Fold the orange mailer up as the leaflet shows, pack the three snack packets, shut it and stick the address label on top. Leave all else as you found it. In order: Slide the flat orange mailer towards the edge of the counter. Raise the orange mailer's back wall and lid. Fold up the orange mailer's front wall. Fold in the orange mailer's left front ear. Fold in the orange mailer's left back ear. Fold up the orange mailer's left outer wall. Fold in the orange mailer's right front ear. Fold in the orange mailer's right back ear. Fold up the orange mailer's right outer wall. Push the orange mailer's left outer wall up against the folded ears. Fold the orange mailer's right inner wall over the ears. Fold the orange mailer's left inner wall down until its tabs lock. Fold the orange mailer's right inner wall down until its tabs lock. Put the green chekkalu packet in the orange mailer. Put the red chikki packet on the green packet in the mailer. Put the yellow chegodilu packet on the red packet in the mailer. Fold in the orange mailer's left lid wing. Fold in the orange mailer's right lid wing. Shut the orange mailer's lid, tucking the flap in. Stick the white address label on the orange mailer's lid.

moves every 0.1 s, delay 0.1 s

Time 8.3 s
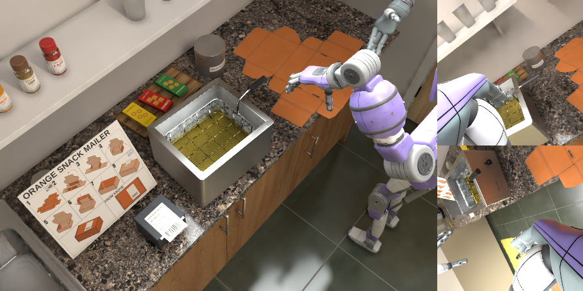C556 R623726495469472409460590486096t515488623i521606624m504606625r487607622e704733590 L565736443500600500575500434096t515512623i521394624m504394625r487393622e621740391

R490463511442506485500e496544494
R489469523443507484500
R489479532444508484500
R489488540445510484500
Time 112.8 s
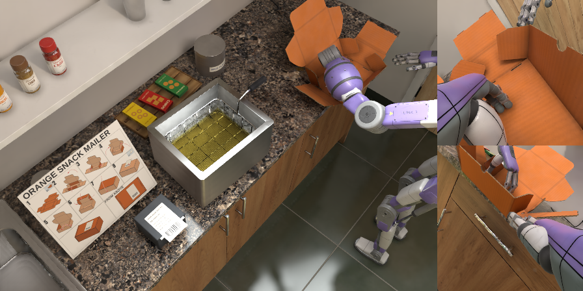C556 R701832552483598506407482533029t556604574i527643597m504654602r482645598e804782529 L619831545500600501434501424080t515502624i521408626m504407625r487404621e624783460

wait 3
R500489499499493499500 L499492497
R499477497498487498500 L497471495
R497472497498485497500 L495452492500501500500t500501500i500498500m500499500
R494474498498485496500e491469541 L496451484t500504500i500496500m500497500r500498500
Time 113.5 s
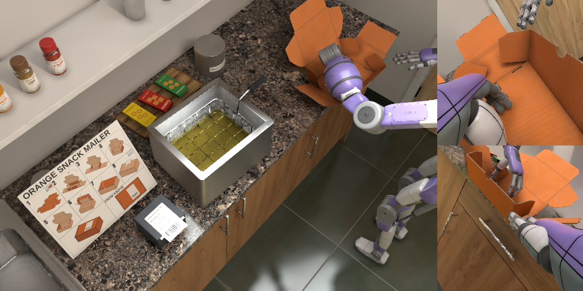C556 R700828552484599503404484524029t556604574i527643597m504654602r482645598e805776537 L619826544500600500434500424079t515500624i521406626m504406626r487404621e622781459

R490479500499487495500e485476538 L497458477500499499500t500509499i500494500m500491499r500493500
R486481503500488495500e480483534 L498465471500496499500t500510499i500490499m500489500r500489500
R484483505501489495500 L502480463500492499500
R482483506501489496500 L506490455500488499500r500496500
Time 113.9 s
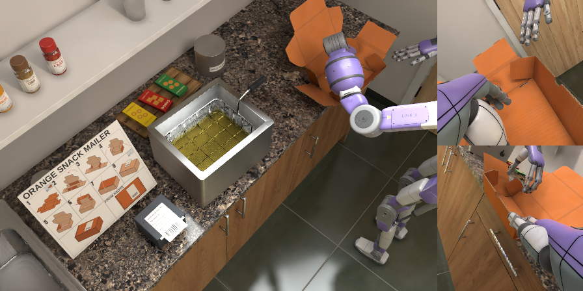C556 R697818552491600500401491504029t556604574i527643597m504654602r482645598e799765554 L617807535500600501436500423096t515509624i521398625m504397625r487397621e616777450

R481485505501489496500 L508500450500485498500
R481485506500488497500 L509502449501483498500
R480485507500487497500 L509504448501483499500e506495432
R478485507500487497500 L509505449500483499500
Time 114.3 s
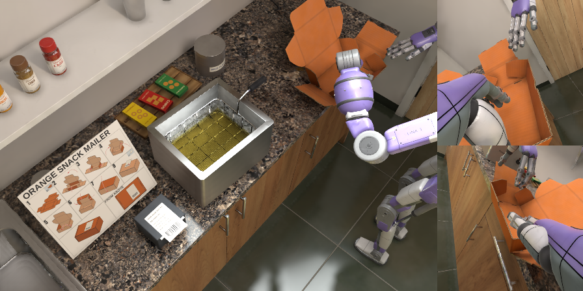C556 R689810554496600500401497487029t556604574i527643597m504654602r482645598e788769561 L621804515500600502454502411096t515512623i521396625m504394626r487393621e616779425

R474488507500487498500 L507510455501484498500
R470490507500487499500 L505515460502483499500
R466493507500487499500 L503521467502483499500
R463494508500487500500 L502524472502483499500
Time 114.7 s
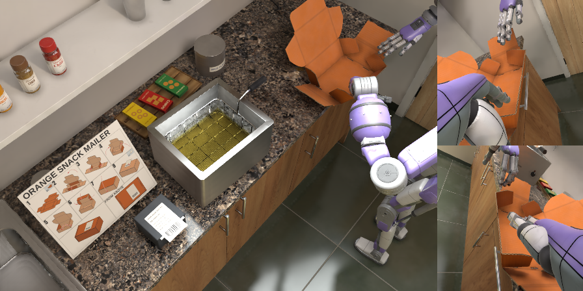C556 R676804557500600500406500465029t556604574i527643597m504654602r482645598e766777567 L624809493500600506481505402096t515512623i521396625m504394626r487393621e623770392

R461495507500487500500 L502526473502482500500
R461495507500487500500 L502526472503482500500
R462495507500488500500 L502526472503483500500
R462495507501487500500 L503527472503483500500e522493478
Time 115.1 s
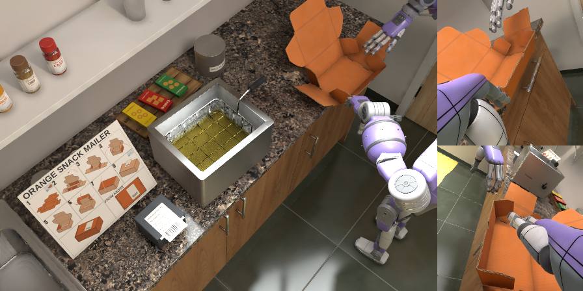C556 R662802560500600500414500449029t556604574i527643597m504654602r482645598e750778569 L625818484499600509504509401096t515512623i521396625m504394626r487393621e628762381

R462496507501487501500 L504527473502483500500e534512478
R465496507500488501500 L503525474502484500500
R478497504500493500500 L501516482501489500500
R492499501
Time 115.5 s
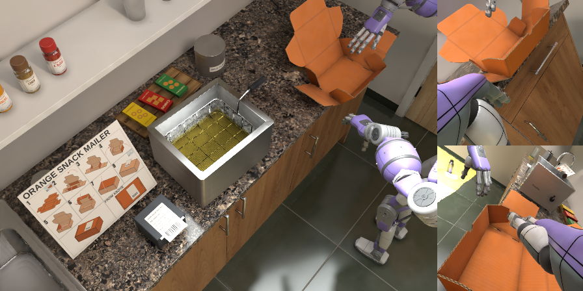C556 R646800563500600500425500434029t556604574i527643597m504654602r482645598e730775569 L626828473496599513528514405096t515512623i521396625m504394626r487393621e641763372

L500502499
hold
hold
hold
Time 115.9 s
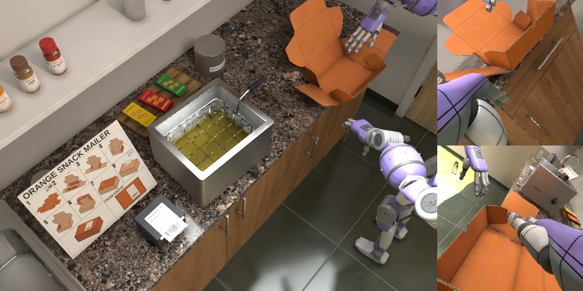C556 R643800564500600500426500432029t556604574i527643597m504654602r482645598e727774569 L626830471495599513532514406096t515512623i521396625m504394626r487393621e644765370

hold
R501500500
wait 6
Rt501499500i500499501
Rt516486509i499493509m500495505r501499501
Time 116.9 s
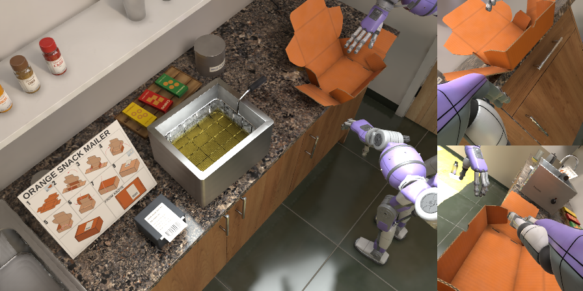C556 R644799563500600500426500433029t556604574i527643597m504654602r482645598e727774569 L626830471496599513532514406096t515512623i521396625m504394626r487393621e644765370

Rt522458526i497485515m500486512r502493507
Rt506429542i495469523m500470519r504478517
Rt465413541i496470519m500461517r504472519
Rt445425524i498481510r503473514
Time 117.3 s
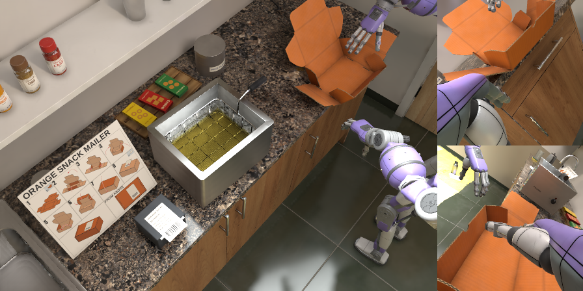C556 R644800563500600500426500432051t576565600i523625615m504638615r484636607e727774569 L626830471496599513532514406096t515512623i521396625m504394626r487393621e644765370

Rt455455507m500484503r502483507
Rt477478498r501491503
Rt489491497
Rt493496498
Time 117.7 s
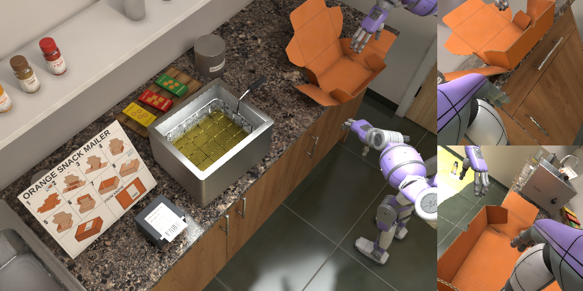C556 R644800563500600500426500432096t522492624i521606624m505607625r488608621e727774569 L626830471496599513532514406096t515512623i521396625m504394626r487393621e644765370

hold
hold
Li500498499
Lt514494502i500494498m500497499
Lt545465498i502482492m500488497r500494498
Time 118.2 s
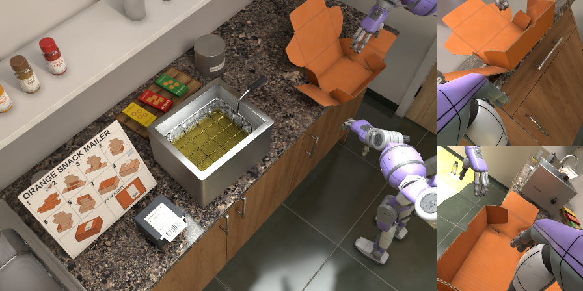C556 R644800563500600500426500433096t515487622i521606624m505607625r488607621e727774569 L626830471496599513532514406096t515512623i521396625m504394626r487393621e644765370

Lt559434481i504468481m500469489r498488496
Lt540413461i505469478m500466485r496472485
Lt501419454i504477479m501470481r496473483
Lt479448469i502490489m501483487
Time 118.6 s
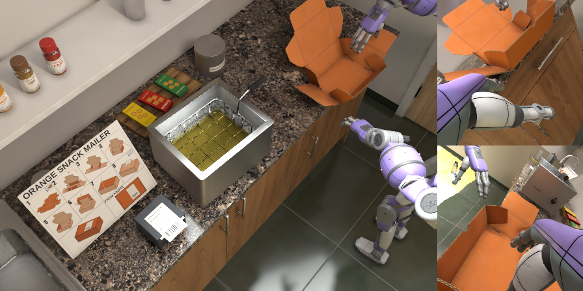C556 R644800563500600500426500433096t515488622i521606624m505607625r488607621e727774569 L626830471496599513532514406069t578450606i525367608m504364616r485378616e644765370

Lt479476486r499490491
Lt490493497i500500499m500497497r499494493
Lt495497499i500500499
Li500500499
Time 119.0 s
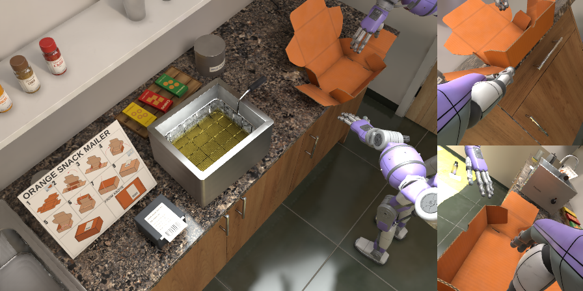C556 R644800563500600500426500433096t515488622i521606624m505607625r488607621e727774569 L626830471496599513532514406029t558398575i526360601m505347603r483357600e644765370

Lt498499500i500496495
hold
Lt500500499
hold
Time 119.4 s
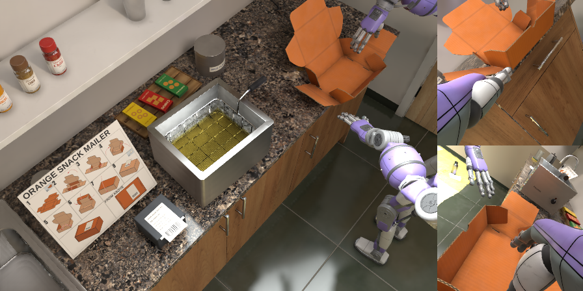C556 R644800563500600500426500433096t515488622i521606624m505607625r488607621e727774569 L626830471496599513532514406028t555396575i526360601m505347602r482356597e644765370

hold
hold
hold
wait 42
R485511492t500507502i500494501m499496500r500497500 L500503501501499500500
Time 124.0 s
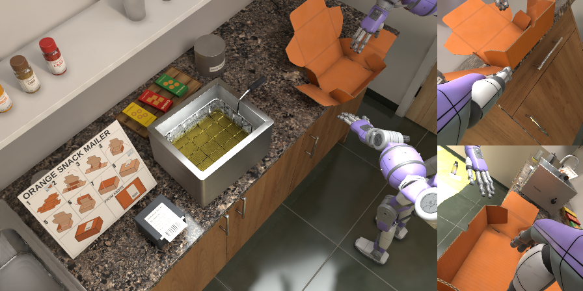C556 R644800563500600500426500433096t515488622i521606624m505607625r488607621e727774569 L626830471496599513532514406028t556396574i526359600m505347602r482356597e644765370

R471522485t500509502i500492501m499491500r500491500 L499505503502498501500
R470530484i500493500m500489500r500490500 L497506504502497501500
R477533488i500495500m500494500r500495500 L497506504502497501500
R487541493m500496500r500497500 L499507503502497501500
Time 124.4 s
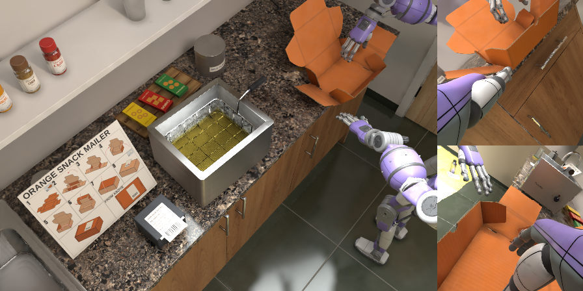C556 R633809558501600500426500432086t515496624i521597625m504597625r488597621e720776565 L625832472494599515535516408028t556396574i526359600m505347602r482356597e647769371

R495545498 L499506503502498501500
R500541500t500498500i500497501 L499506504502498501500
R500533500t500512501i499490501m500495500 L498506504502497501500
R500524499t500502499i500501500m500500501 L498507504503497501500
